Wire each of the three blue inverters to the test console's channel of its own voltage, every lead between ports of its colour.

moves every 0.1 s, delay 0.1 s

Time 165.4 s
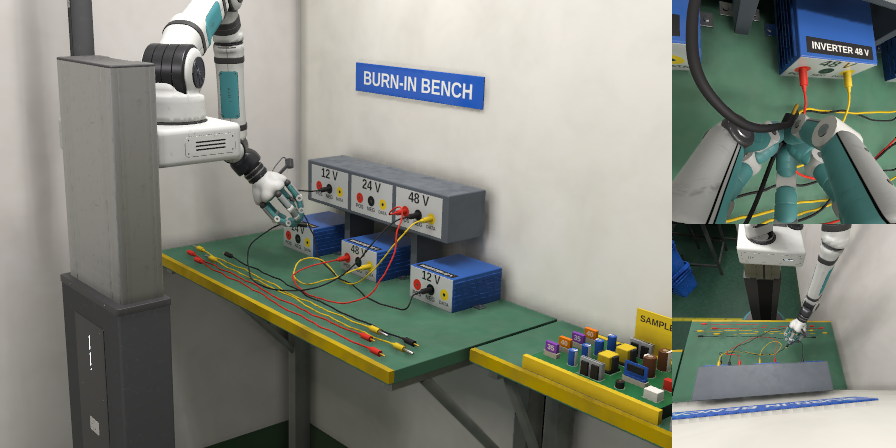C515 R479655841565576504482520404008t500489646i510497645m506508645r494512646l489495646e433509821

R514453483500490498500
R517455480500488498500
R522463475500485498500
R526475471500484498500
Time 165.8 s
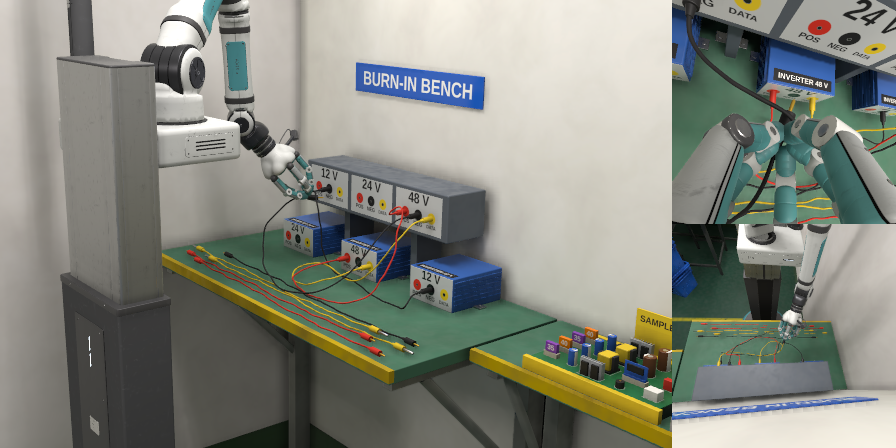C515 R486635834565574516500521402007t500489646i510497645m506508645r494511646l489496646e437490805

R528493472500484499500
R527508474500485499500
R524523480501486500500t500500501i501500501m501501501r501499501l500500501
R521536487501487500500t500501499i499501499m499499499r501499499l502501499
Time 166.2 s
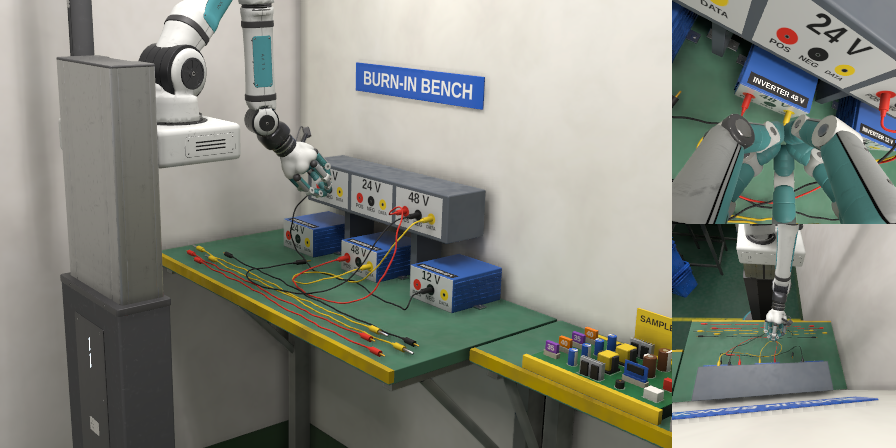C515 R498634822561573530523520405006t500489646i510497645m506508645r493510645l489497646e449486793

R518545494500490500500t500502499i497501499m499498499r502497498l504501498
R514548498500492500500t500501500i500500501m500500501r501499500l501500500
R511549501500494500500t500502500i498501499m499498499r502497499l503501499
R508549502500496500500t500503499i497501498m498497498r503496498l504501498
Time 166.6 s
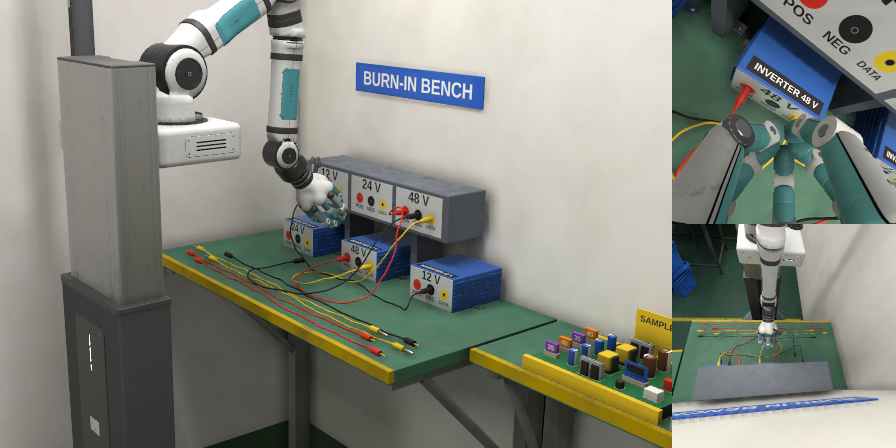C515 R506654821555574539536521409009t500488647i511497647m507510647r493510646l488496647e469503795

R507547502t500501500i499500500m500499500r501499500l501500500
R505543502501499500500
R503535502
R502526501500499500500
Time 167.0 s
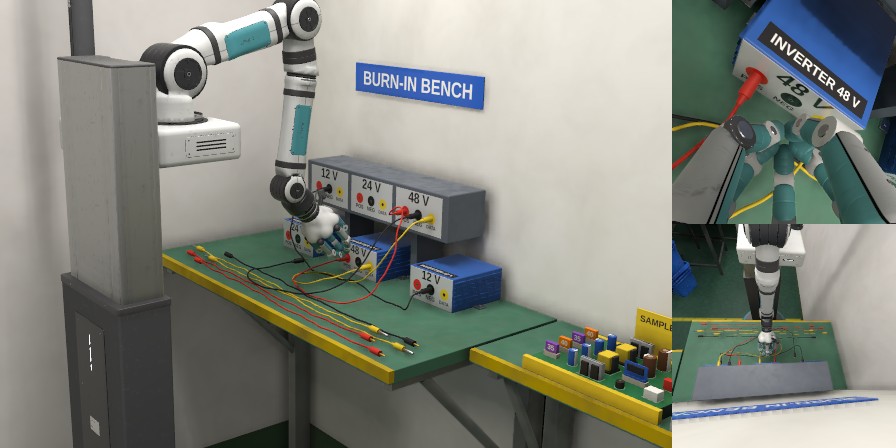C515 R509675822554574541539521410009t500488647i512496647m507510647r493510647l488496647e479525800

R501515500
hold
hold
R499498498t500500499
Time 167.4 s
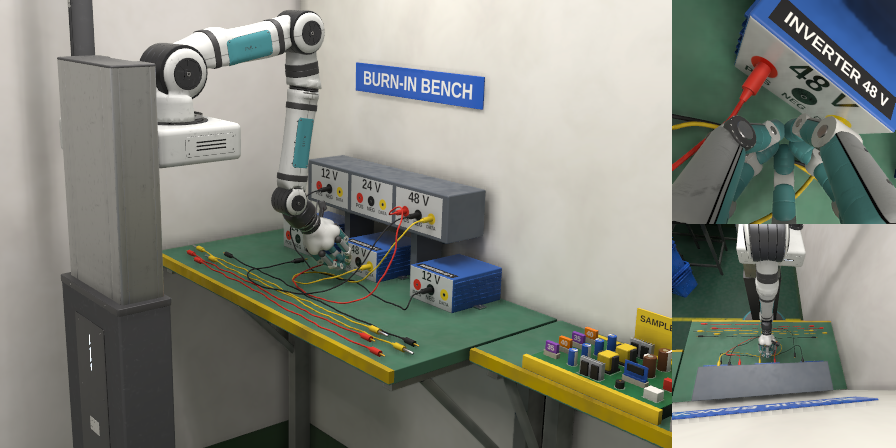C515 R509680823554574541540521411009t500488647i512496647m507510647r493510647l488496647e480533801

R493493494t500497499i502499499m501502499r499502499l498499499
R486486490t500494499i506498499m504505499r497505499l495498499
R476480487t500492500i508497500m505507500r495507500l492498500
R468476487
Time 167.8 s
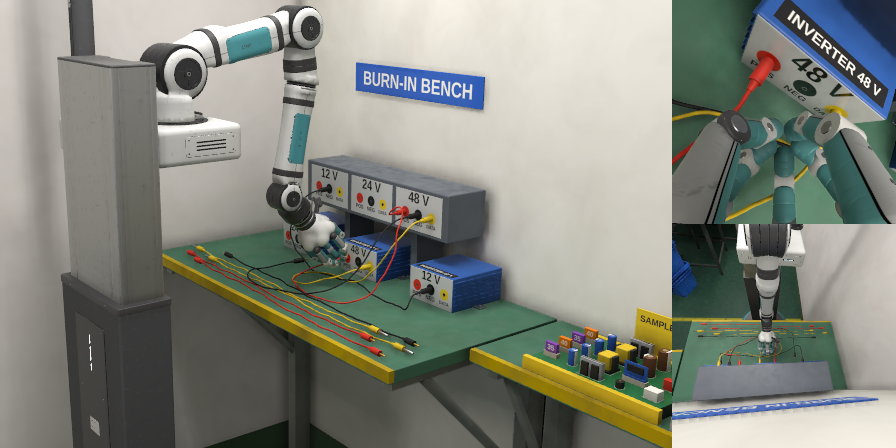C515 R505676820554574541540521411015t500484646i514495646m509512646r491512646l486495646e480530801

R460477491499501501500
R455481499
R454488510499501501500
R456494521499501501500
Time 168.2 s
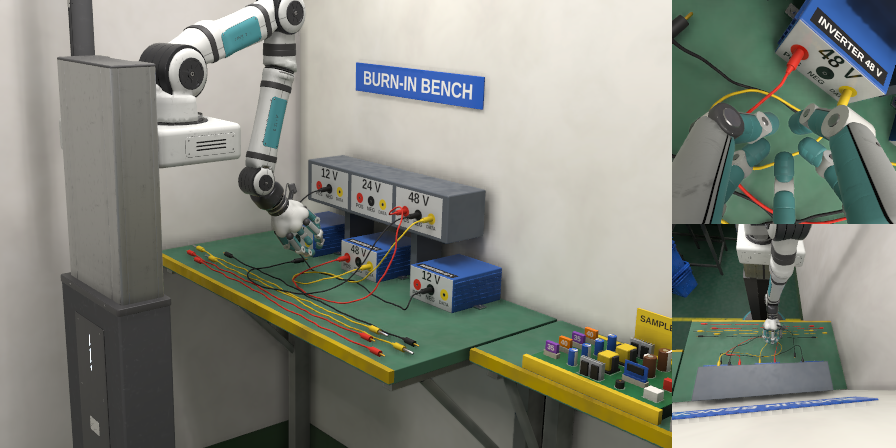C515 R486667818553575540539520410026t500479647i520493647m512517647r488517647l480494647e469522808

R460499530499501501500
R465502535499501501500
R472506539500502501500
R477509541500503501500
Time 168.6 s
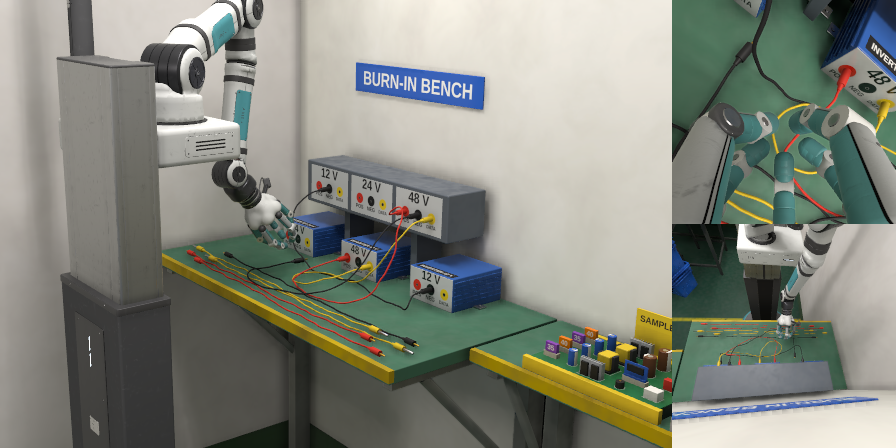C515 R470668832553576538537520409026t500479647i520493647m512517647r488517647l480494647e445519822

R482510541500504501500
R487510538500505500500
R492510529500505500500
R496508519500504500500
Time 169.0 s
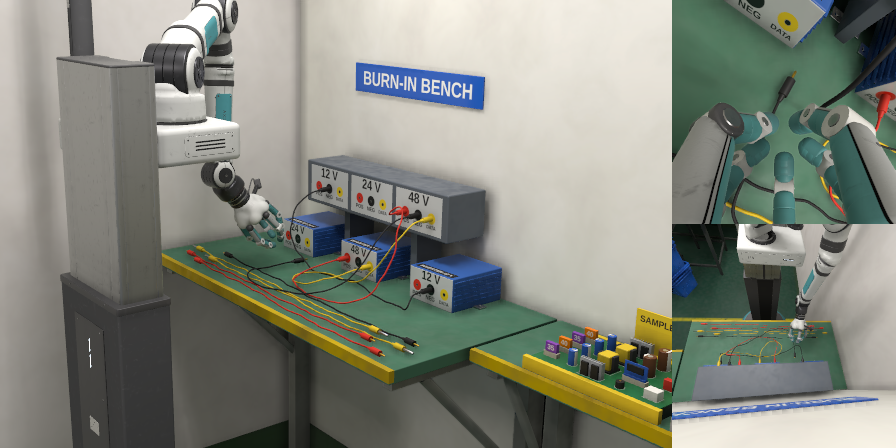C515 R463673850555576534530520407026t500479647i520493647m512517647r488517647l480494647e429522827

R499503509
hold
hold
R507500499
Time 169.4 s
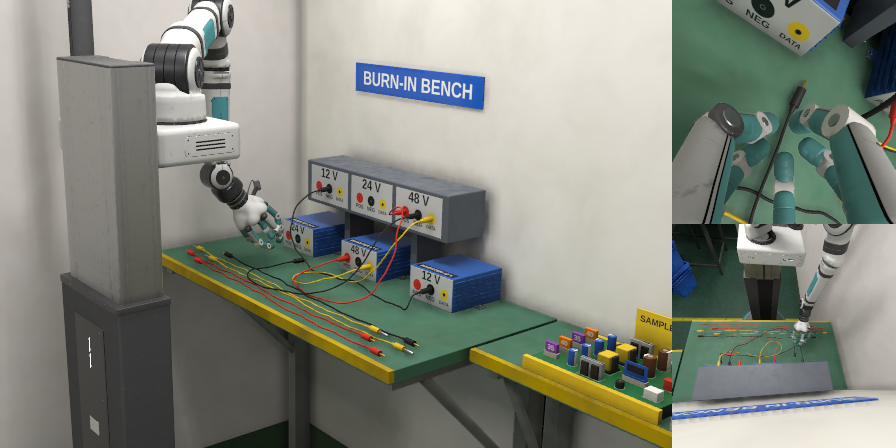C515 R462674854556576532528519406026t500479647i520493647m512517647r488517647l480494647e426525829

R514502501
R519505503500499500500
R522508505
R523514506501499501500
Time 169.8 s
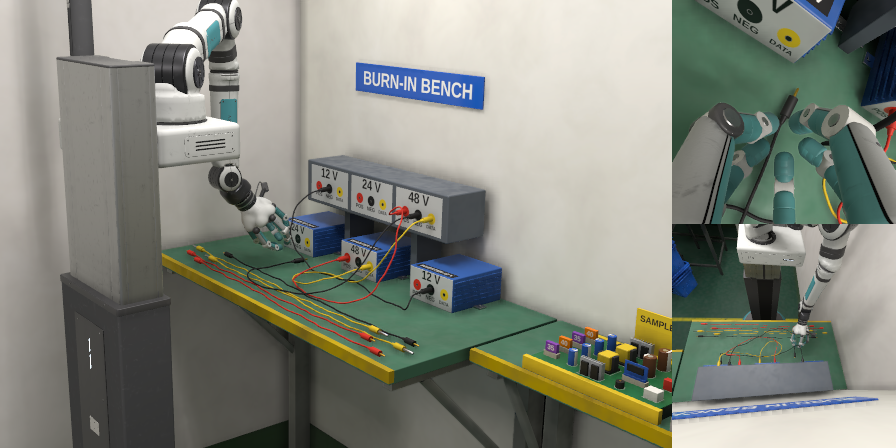C515 R469676855556576533528519406026t500479647i520493647m512517647r488517647l480494647e431526828

R521518507
R516518505500499500500
R510517503
R504514501
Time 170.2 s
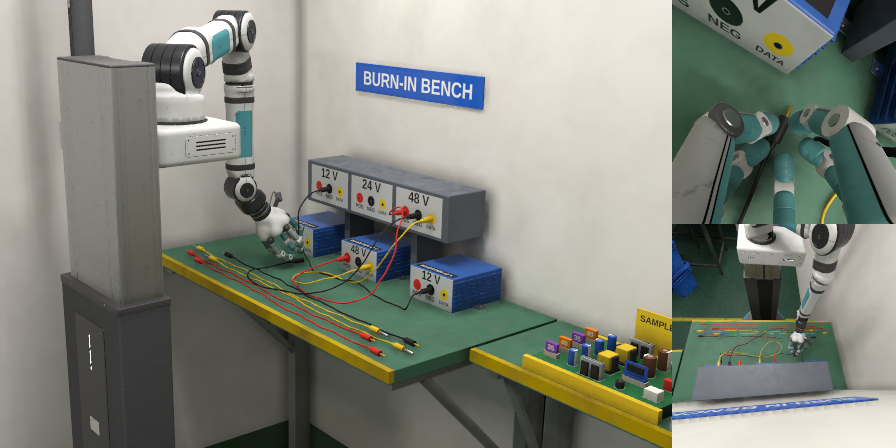C515 R477684858555577533529520407026t500479647i520493647m512517647r488517647l480494647e439534828

R501510500t500502500i498501500m499498500r501498500l503501500
R500505499t500505500i495502500m497496500r503495500l506502500
R499502498t500505500i495502500m497496500l505502500
R499502498t500505500i494502500m497495500r502496500l505502500
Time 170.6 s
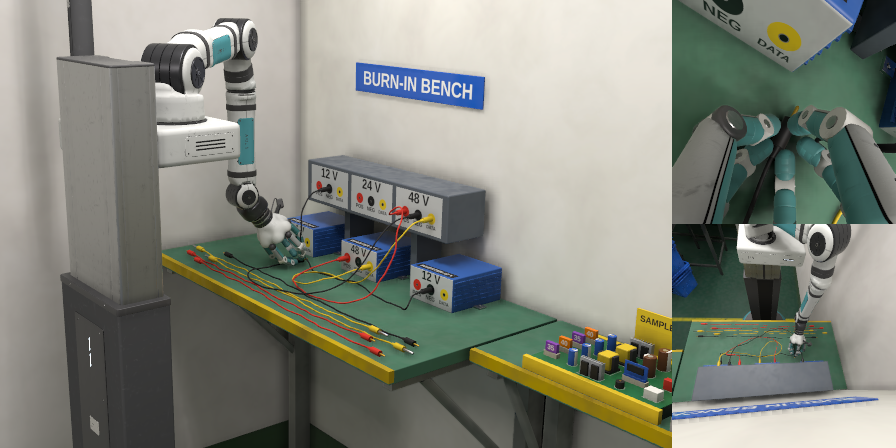C515 R477688859555577534530520407020t500482647i517494647m511515647r491515647l484494647e441539829

R499502498t500505500i494502500m497495500r498500500l499501500
R499501498t500502499i497501498m498497498r500497499l502503498
Rt500505497i492503495m495494495r503492496l507505496
R499497498t500506496i492503495m495494495r504491496l509505496
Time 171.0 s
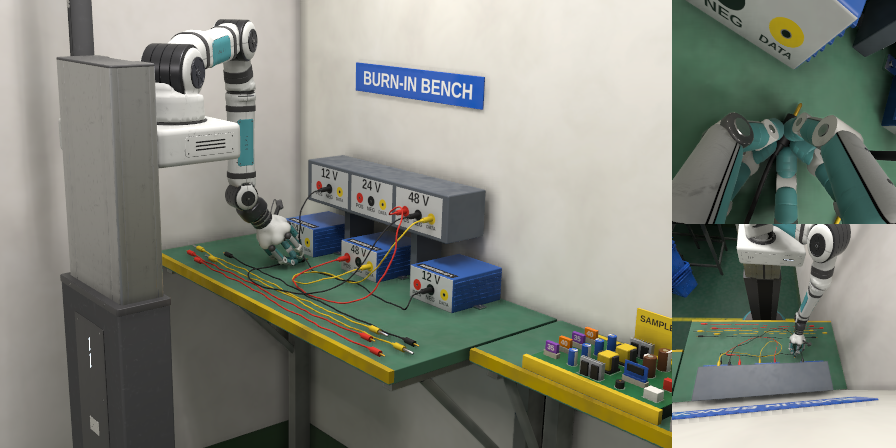C515 R477689858555577534530520407011t500487646i512496646m508510646r494513646l488494646e440539829

R499493499t500505498
R500488499
R500485499
R500483498i495502497
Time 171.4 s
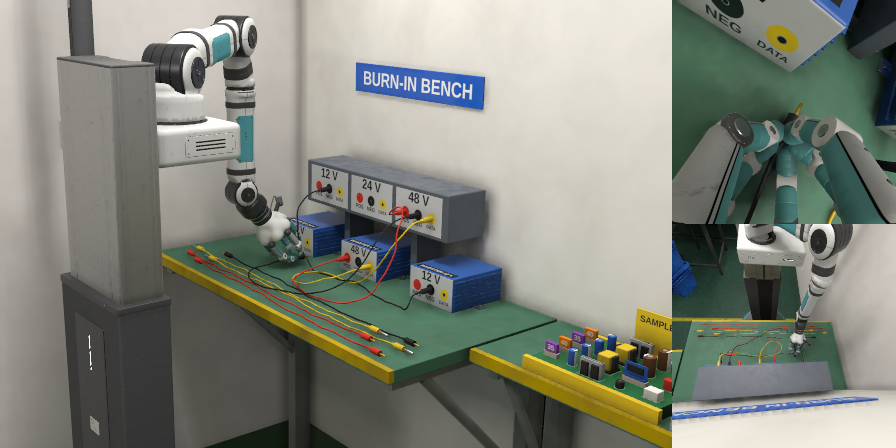C515 R477686858555577534530520407008t500488646i510497645m507509645r495512646l489494646e440537828

R500483499
R500490499r502492497
R500496499
hold
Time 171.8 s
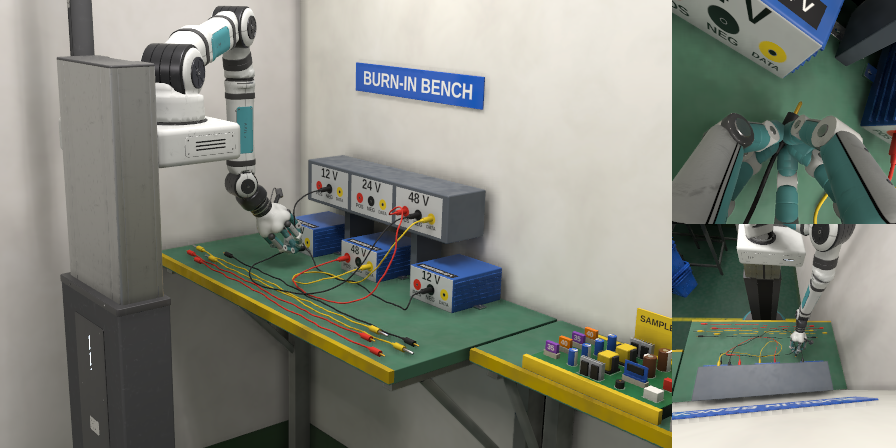C515 R477681858555577534530520407008t500488646i509497645m506509645r495512646l489494646e440531827

Rm497496498r502492496
R498499498
R490497496500499500500
R480495493
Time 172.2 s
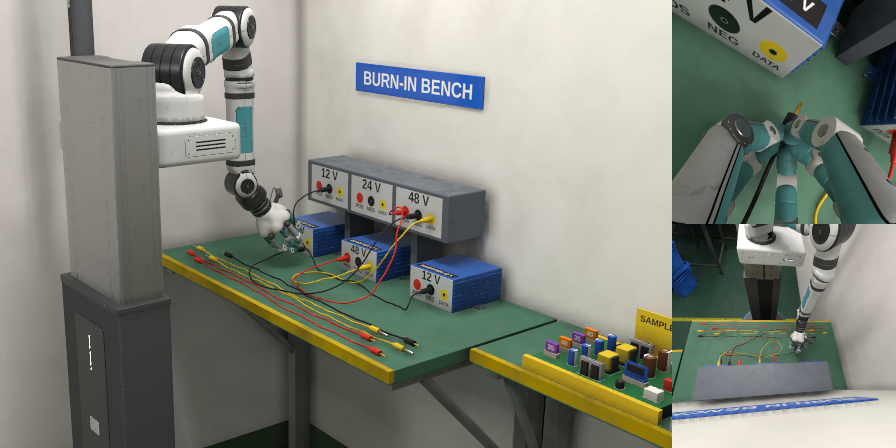C515 R476681858555577534530520407008t500488646i510497645m506509645r494512647l489495646e440531827

R473491488
R471488481501501500500
R477487473500504500500
R486485468500508500500
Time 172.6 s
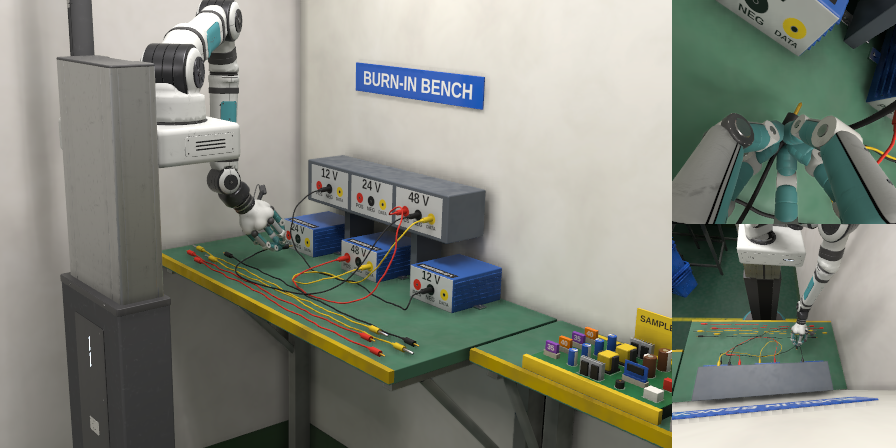C515 R465677852555577534529520407008t500488646i510497645m506509645r494512647l489495646e431527829

R496486465500510500500
R506486464500511500500
R514488464500510500500m497496497
R518490466500509500500
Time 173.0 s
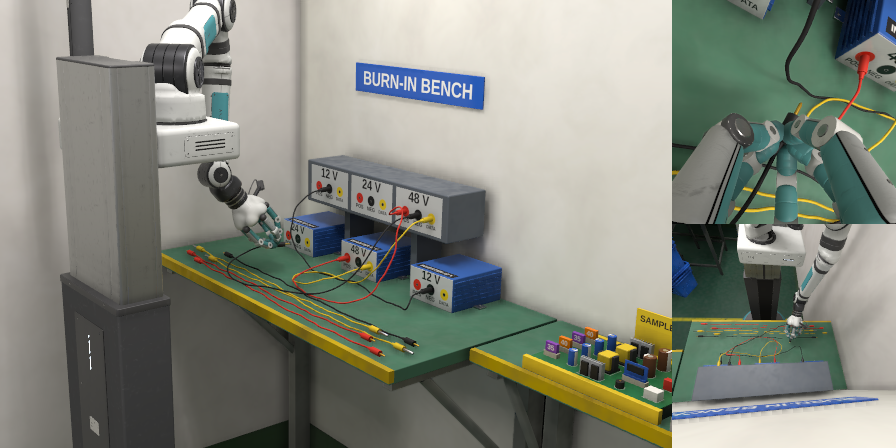C515 R465671837559577525515520403008t500488646i510497645m506509645r494512647l489495646e428522827

R523493468500508500500
R527495470500506499500
R530498473
R532501477500500500500
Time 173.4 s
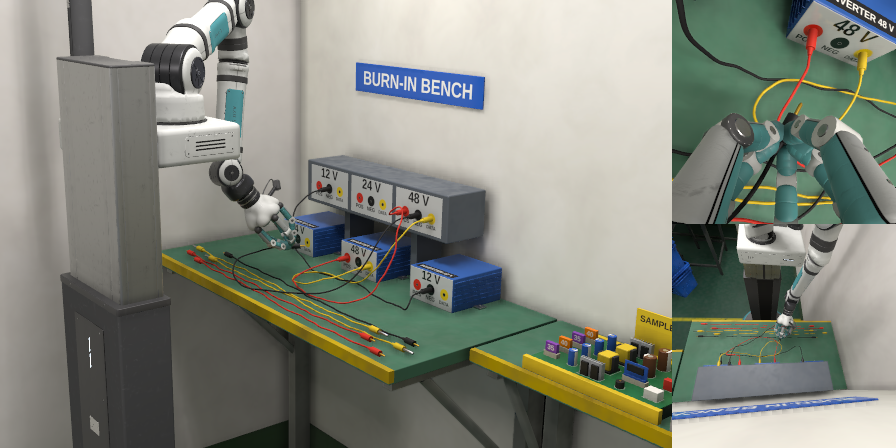C515 R475668823562576519505520402008t500488646i509497645m506508645r494512647l489495646e439519824

R535504482500496500500
R536506486500493500500
R537510493500489500500
R536513500500485500500
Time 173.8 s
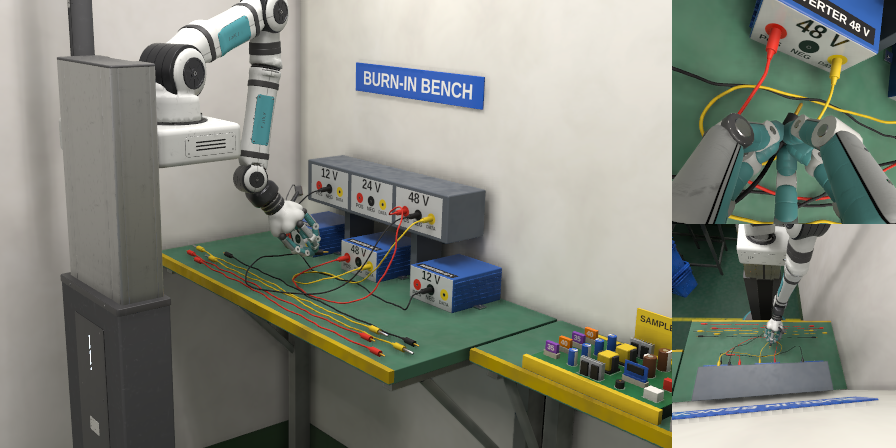C515 R491671816560577523512520403008t500488646i509497645m506508645r494512647l489495646e459521815

R534515505500484500500
R531516510500485500500
R524514511500489500500
R517511509500494500500
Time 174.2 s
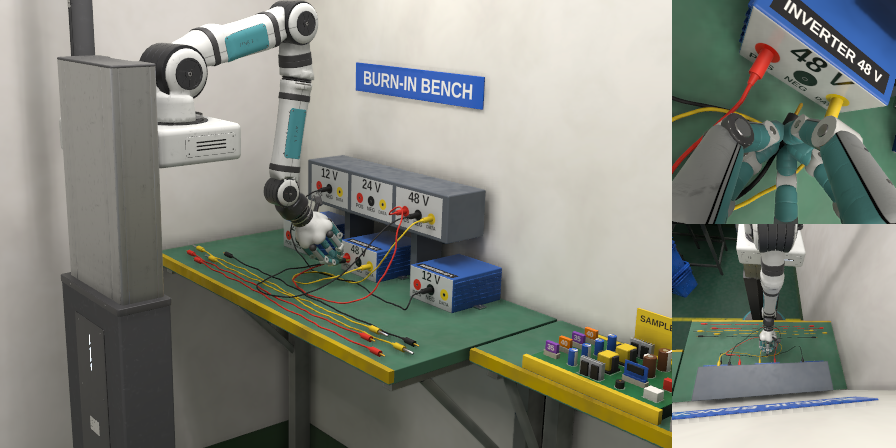C515 R506678820553577536534520408008t500488646i509497645m506508645r494512647l489495646e477527803

R509506505501497500500
hold
hold
R502498501501498498500
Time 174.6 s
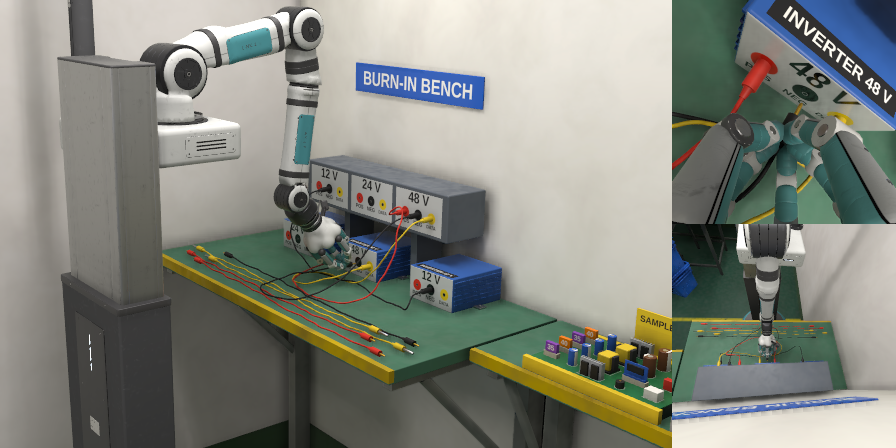C515 R509681822551577538538520410008t500488646i509497645m506508645r494512647l489495646e480531801

R503498502502495497500
R503499501502496498500
R502499500
R502499500
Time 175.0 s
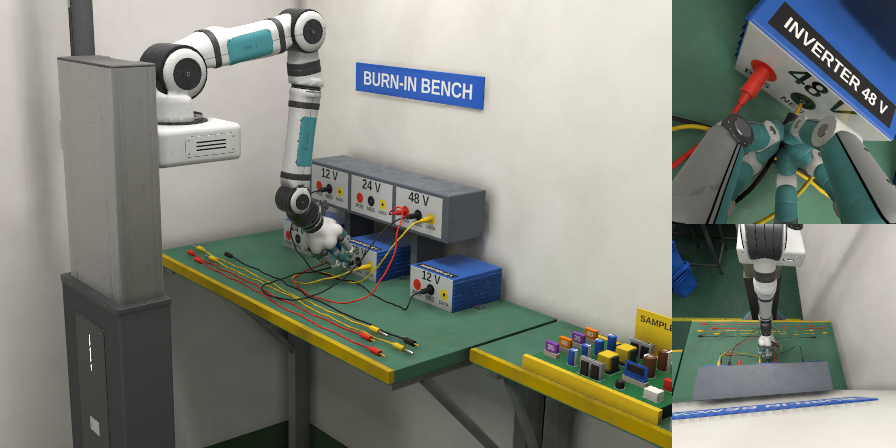C515 R510680824552574542542521412008t500488646i509497645m506508645r494512647l489495646e481532800

R502499501
R504500502
R506500503
R507499504
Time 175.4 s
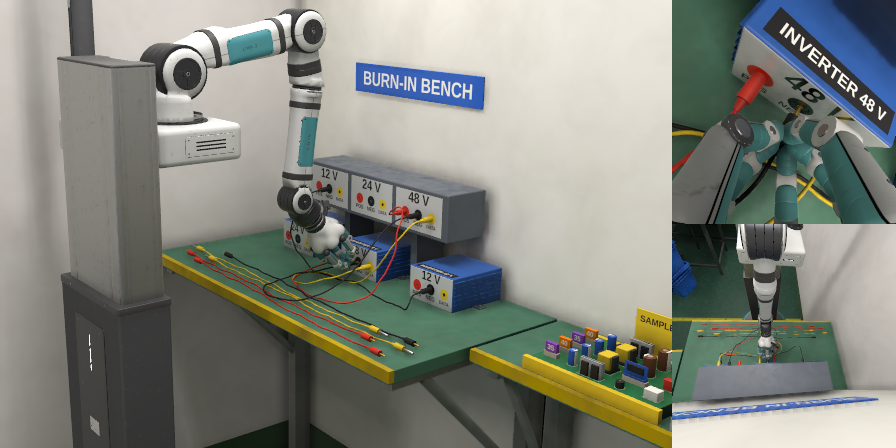C515 R512680825552574542542521412008t500488646i509497645m506508645r494512647l489495646e481532799

R507497504
R506497504
R506497504
R507496504
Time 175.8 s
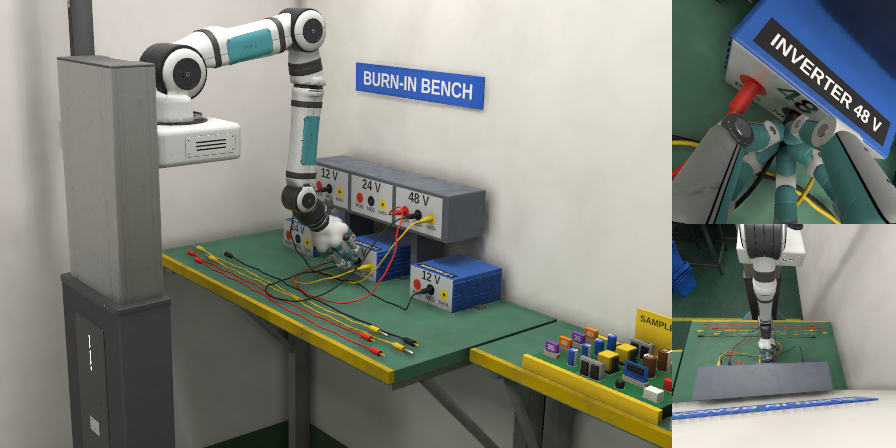C515 R514680826551575542542521412008t500488646i509497645m506509645r493512647l489495646e481531799

R508495505
R509495506
R510495507
Rt500501499i498500499m500498499r505494496l507503496
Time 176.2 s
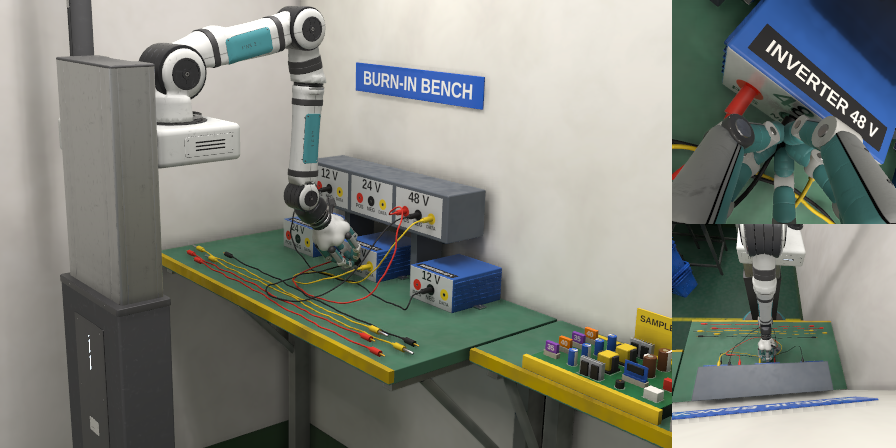C515 R515679827551576541542520412009t500489645i509497645m505509644r490513648l486495648e481530799

R509496506i498500499
Rm501498500r506493496l509502496
hold
Rr507493496
R505499504t500499500i501500500m502500500r505496497l507501497
